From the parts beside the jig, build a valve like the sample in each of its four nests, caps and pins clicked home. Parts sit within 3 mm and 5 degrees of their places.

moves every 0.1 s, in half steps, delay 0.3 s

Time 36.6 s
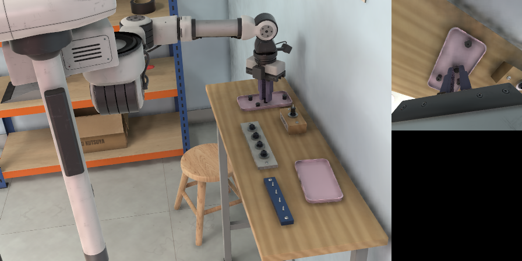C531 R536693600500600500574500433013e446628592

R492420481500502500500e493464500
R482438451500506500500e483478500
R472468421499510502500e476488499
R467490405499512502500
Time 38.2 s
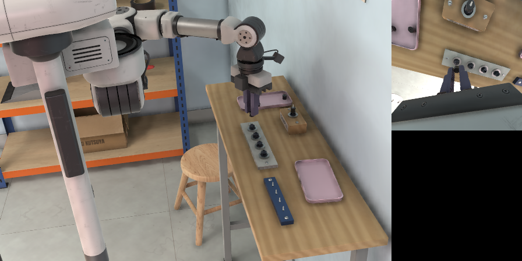C531 R521680559500600500561500421013e437622591

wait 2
R498516499500500500490
R496532499
R497530500
R502518501
R503510502
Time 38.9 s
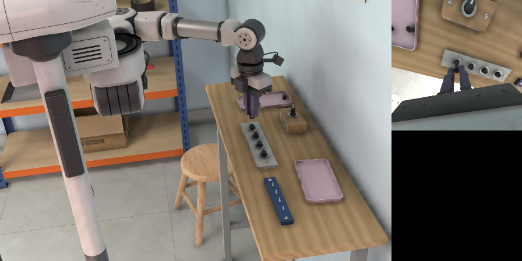C531 R521683559500600500561500421013e437624591

R503508502
R502508501
R500508500
hold
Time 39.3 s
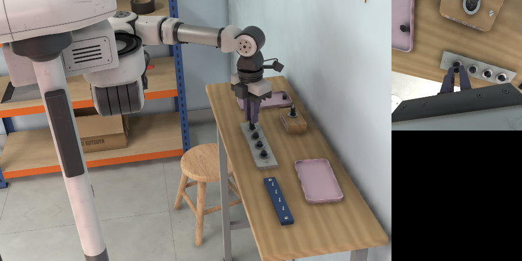C531 R521686559500600500561500421012e437625591

hold
R500514500
R500526500
R500528500
hold
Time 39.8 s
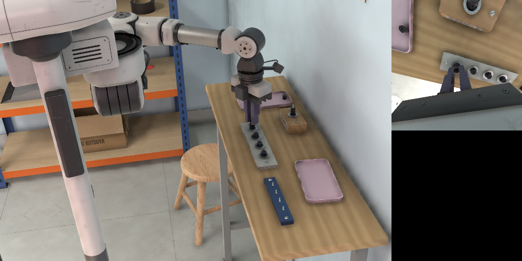C531 R521687559500600500561500421012e437625591

hold
R498524499
hold
hold
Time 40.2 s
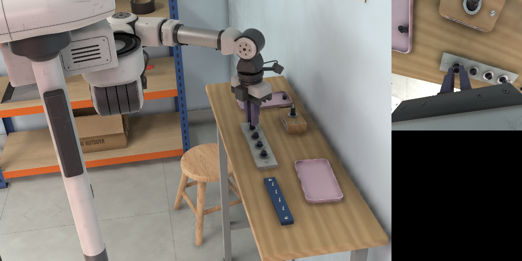C531 R522688559501600500561500421012e437626591

R498508499
R498496499
R498492499
hold
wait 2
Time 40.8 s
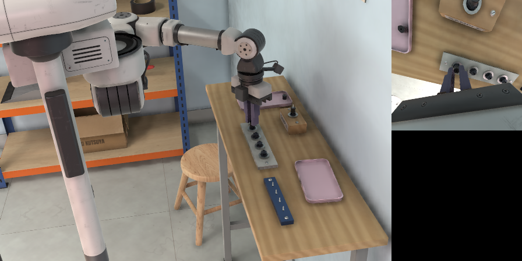C531 R521688559500600500561500421012e437625591

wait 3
R500504500
R500506500500500500514
R500506500
hold
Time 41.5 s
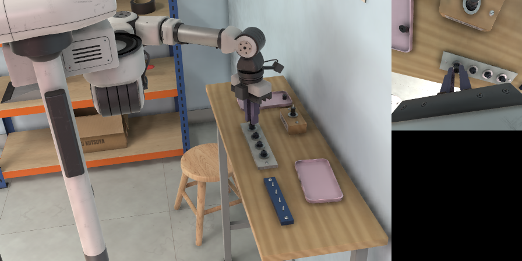C531 R521687559500600500561500421012e437625591

hold
hold
hold
hold
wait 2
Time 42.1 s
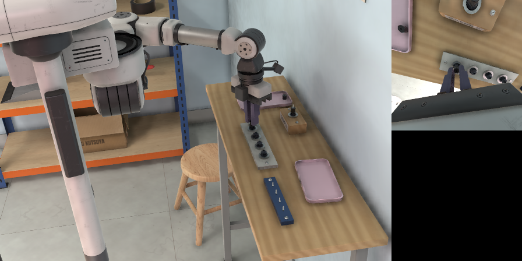C531 R521688559500600500561500421012e437625591

hold
R500484500e500498503
R501468506
R502464531500502500500
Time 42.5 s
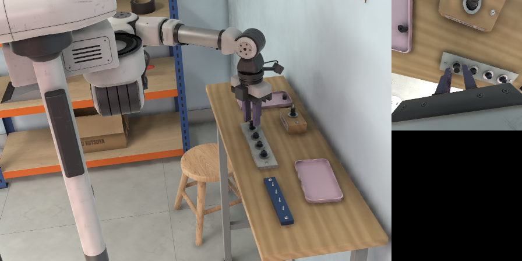C531 R521688559500600500561500421026e437625591

R503472562500506500500
R505486586500506500500
R508498596500506500500
R507502598502508501500
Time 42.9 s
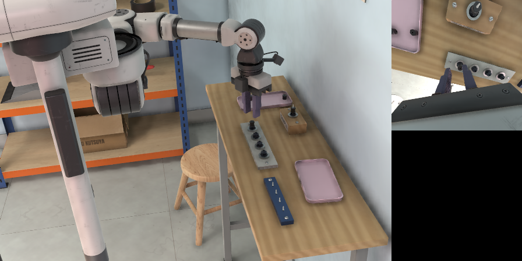C531 R522682563500600500560500420026e436623591

R505502599502508501500
R505502599500506500500
R506504595501506498500
R505510579501506498500
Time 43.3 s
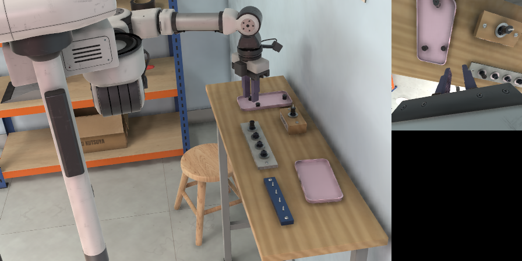C531 R523681584499600500555500417026e433622591

R506516559
R504520535502502501500
R502520514e504516501
R500514503
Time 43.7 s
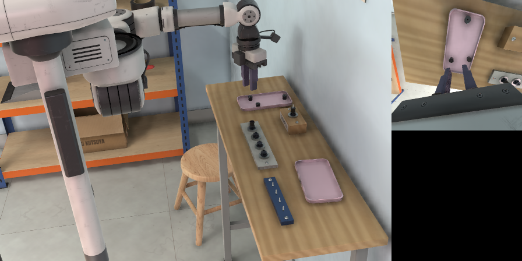C531 R524682602500600499552499414026e434623591

hold
hold
hold
hold
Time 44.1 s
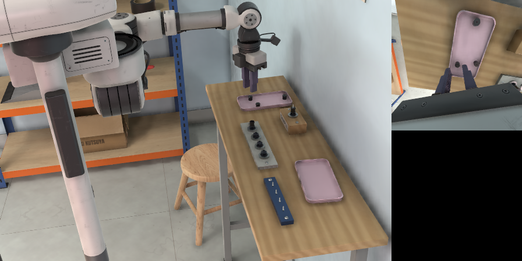C531 R524686606499600500551500414026e436626591

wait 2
R501516498
R500532497
R500534497
R500526500
R500514500
hold
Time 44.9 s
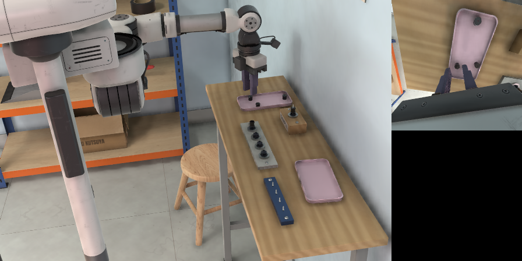C531 R524689605499600500551500414026e436627591

hold
R500500500500500500483
hold
hold
hold
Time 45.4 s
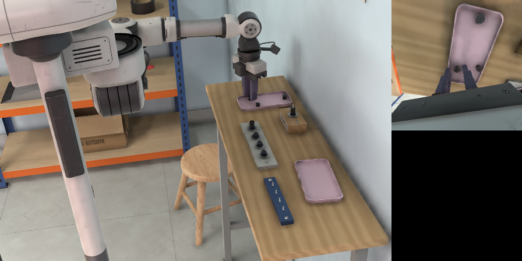C531 R524693605499600500551500414026e436629591

hold
hold
hold
hold
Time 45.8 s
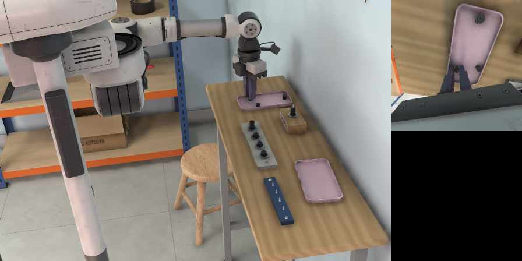C531 R524693605499600500551500414012e436629591

R500480500
R500456497
R499430492
R500418477500498500500
R498438443500496500500
R497470410500496500500
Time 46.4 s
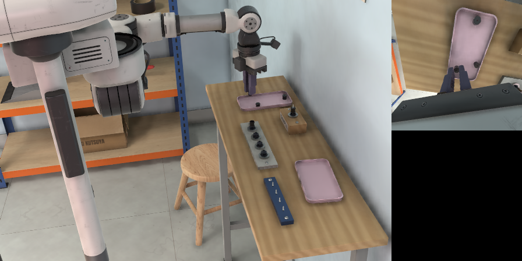C531 R524684604500600500551500414012e435625591

R497492395500494500500
R497500390497494500500
R497502390497494500500e509504502
R497502390498494499500e516506502
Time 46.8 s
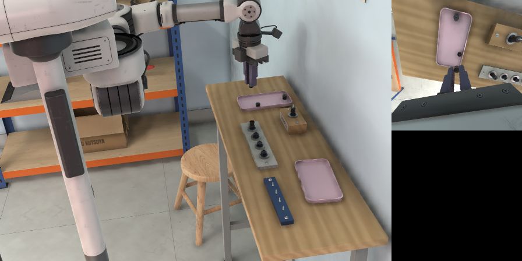C531 R524675588500600501554501416012e434619591

R497502390500494500500
R498502393499494502500
R497506408497494500500
R498512426
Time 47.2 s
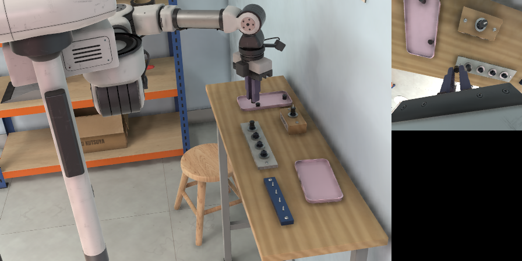C531 R523675567500600501557500418012e436620591

R499520454
R500524480500498500500
R499516494
R500504500500500500500
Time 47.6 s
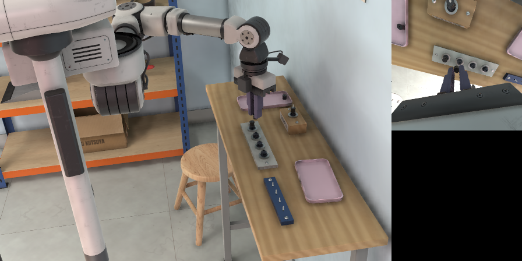C531 R523677549500600500560500420012e443619591

hold
hold
hold
hold
hold
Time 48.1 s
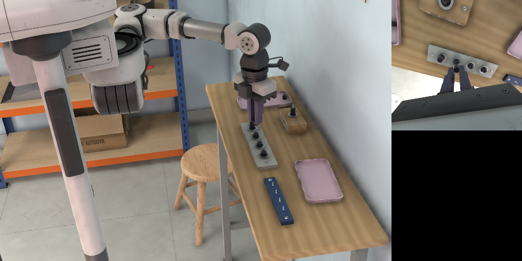C531 R523680548500600500561500420012e444621592

R497518500500500500490
R496534499
R497532500
R502518501
R503510502
R504508501
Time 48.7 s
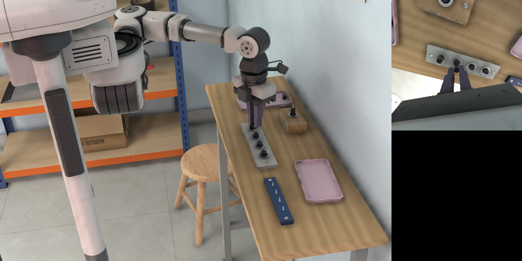C531 R522684548500600500561500420012e443623592

R502508501
R500506500
R498504499
hold
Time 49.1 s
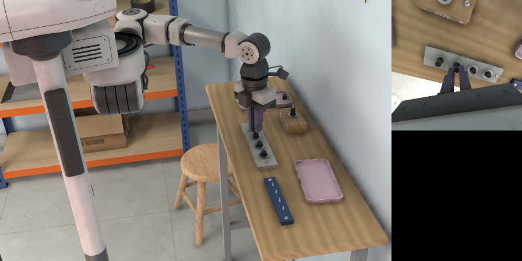C531 R523687548500600500561500420012e444624592

hold
R500516500
R500526500
R500528500
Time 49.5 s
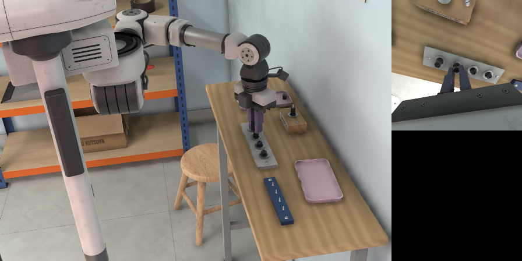C531 R523687548500600500561500420012e444624592

hold
hold
hold
hold
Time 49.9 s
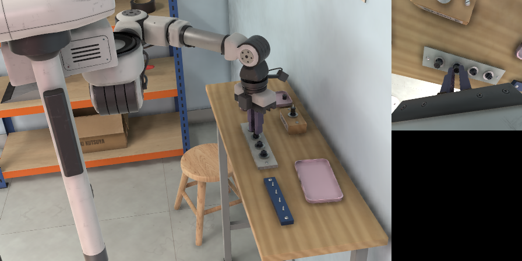C531 R523688548500600500561500420012e444624592

R500508500
R498496499
R498494499
hold
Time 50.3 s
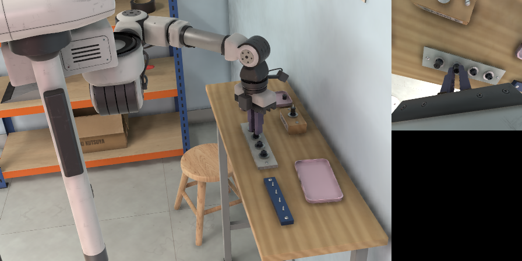C531 R523688548500600500561500420012e444624592

hold
hold
hold
hold
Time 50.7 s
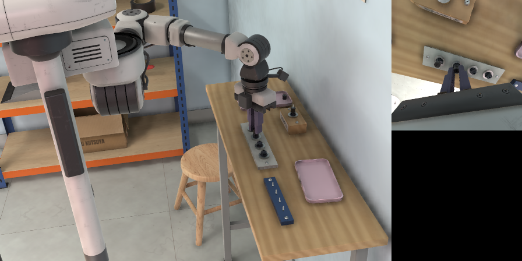C531 R523687548500600500561500420012e444624592

hold
R500502500
R500506500500500500514
hold
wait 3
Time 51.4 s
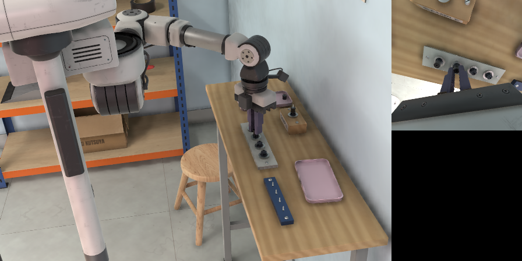C531 R523688548500600500561500420012e444624592

hold
R500484503
R501468506500498500500
R504464531500492500500
R507472560500484500500e478494499
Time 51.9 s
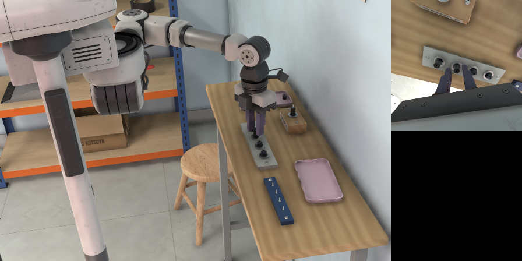C531 R523688548500600500561500420026e444624592

R510484583500478500500
R512496594500474500500
R514500598500472500500
R514502598500474500500
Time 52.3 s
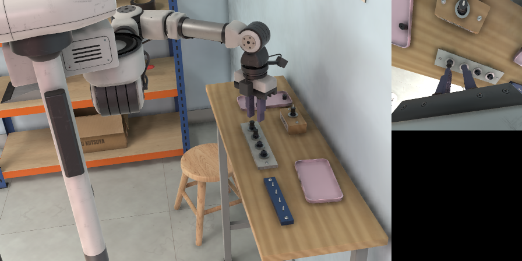C531 R524681557500600500567500426026e441621591

R513502595500474500500
R511502591500474500500
R509508577503478500500
R508516559503484500500
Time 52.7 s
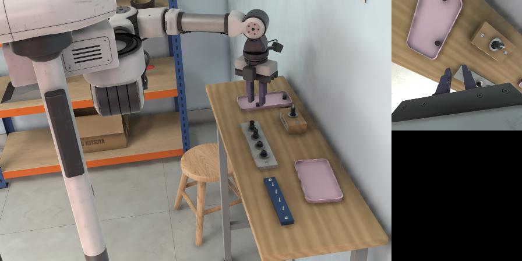C531 R527681580500600499582500442026e438622591

R505520534
R502522514500496500500
R500514503
hold
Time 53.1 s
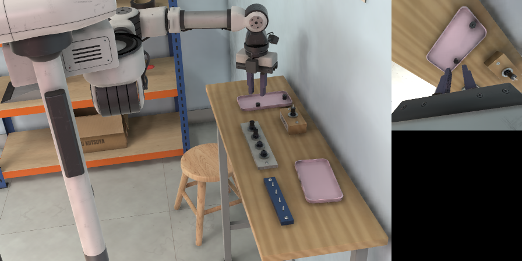C531 R529683593499600500588500453026e438622591

hold
hold
hold
hold
hold
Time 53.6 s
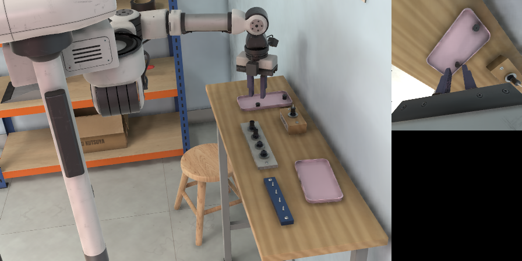C531 R529686593499600500589500454026e439624591

R501516498
R503532500
R503534500
R500526500
R500514500
hold
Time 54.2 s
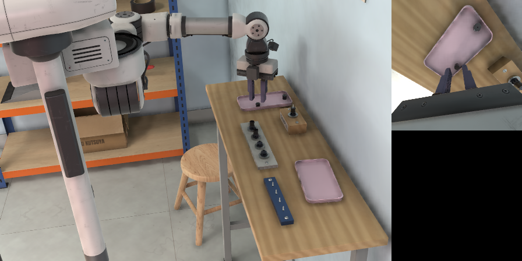C531 R529691593499600500589501454026e439626591

hold
R498500499500500500484
hold
R500500500
hold
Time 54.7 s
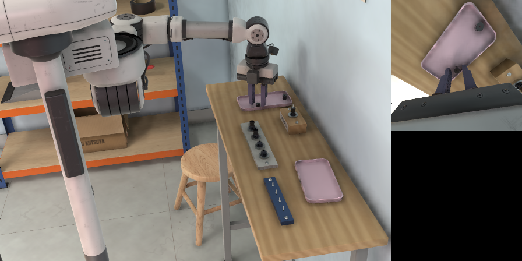C531 R529693593499600500589500454026e439627591

hold
hold
hold
R500500500500500500497
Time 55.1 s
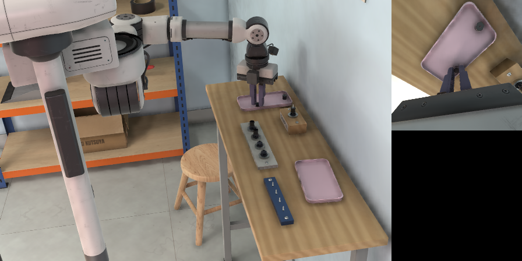C531 R529693593500600500589500454012e439627591

R500500500500500500497
R500500500500500500497
hold
R500498500
R500482500
R500458497
R499432492500502500500e496470499
R498420479500506500500e498466499
R495440444500512500500e498476499
R492470411500520500500e498484499
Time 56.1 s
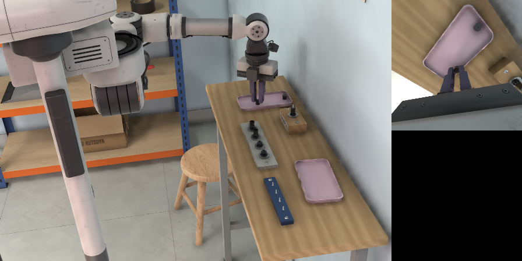C531 R529686593500600500589500453012e439623591

R491492396500524500500e503494500
R491498393500524500500
R492500391500524500500
R492502391499524502500
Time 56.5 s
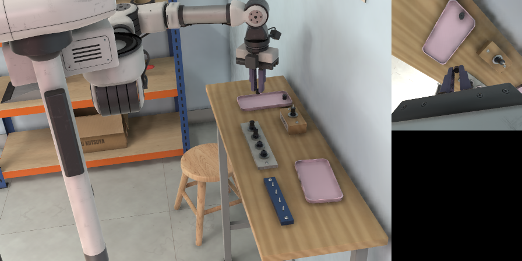C531 R528676579500600500583500444012e438619591

R492502394499524502500
R493502397498522499500
R493506410498520499500
R493512427499516502500
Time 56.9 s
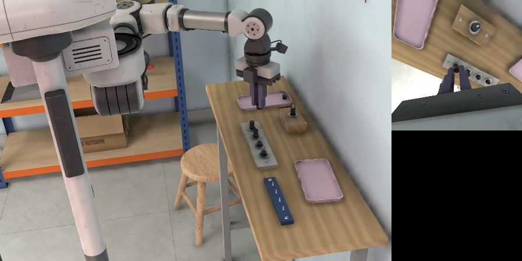C531 R526676559500600501573501432012e442618591

R495520456499510502500
R499524482
R501516496
hold
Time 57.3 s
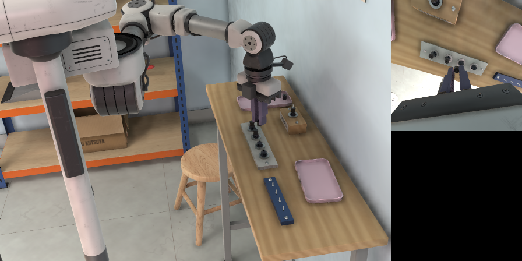C531 R524678538500600501561501421012e452618591

hold
hold
hold
hold
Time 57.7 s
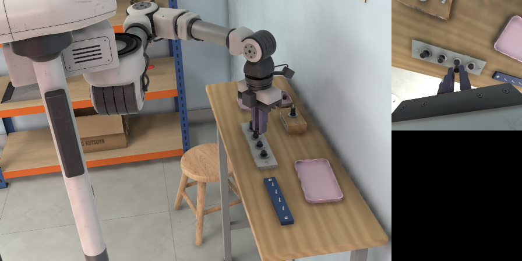C531 R524680537500600500561500421012e452619591

hold
R497516500500500500494
R494530498500500500494
R497530498500500500494
R502518501
R503512502
R502508501
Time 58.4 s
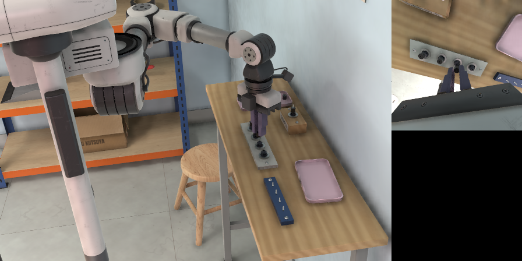C531 R524684537500600500561500421012e452622591

R502506501
R500508500
hold
hold
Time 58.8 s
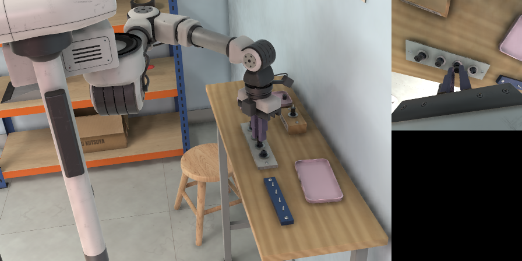C531 R524686537500600500561500421012e452622591

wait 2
R500502500
R500496500
hold
R501498498
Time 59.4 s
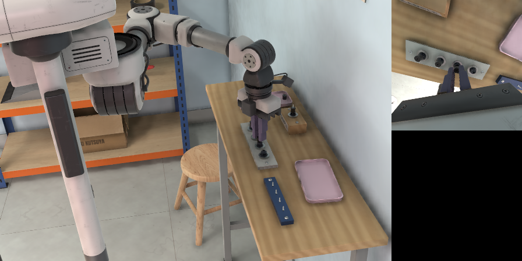C531 R524686537500600500561500421012e452623591

R501506498
R500510500
R500508500
hold
